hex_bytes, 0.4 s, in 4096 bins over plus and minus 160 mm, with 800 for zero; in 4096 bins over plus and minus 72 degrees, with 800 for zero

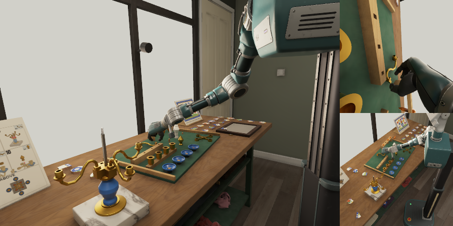R -96 348 1020, -6 78 62, -100 -6 -2, 16, tips 15 25 124, 15 69 125, 6 43 74, -10 40 66, -21 39 59. Base. Camera 399, -1 19 98, 100 4 0

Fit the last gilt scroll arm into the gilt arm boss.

86C7F891B800800800D42800800800800800800800800800800800800800800800800800800
